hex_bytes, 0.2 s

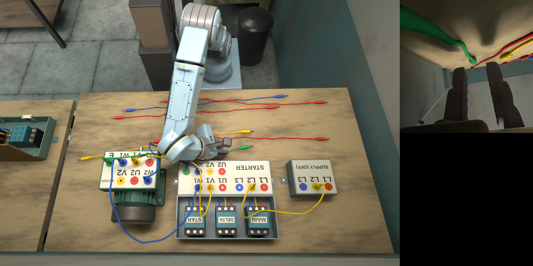R 49 747 260, 72 67 15, -20 1 98, 21. Base. Camera 779, -4 92 40, 100 4 0

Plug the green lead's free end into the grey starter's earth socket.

7B582582B8058077F3B6F7FD8007FD
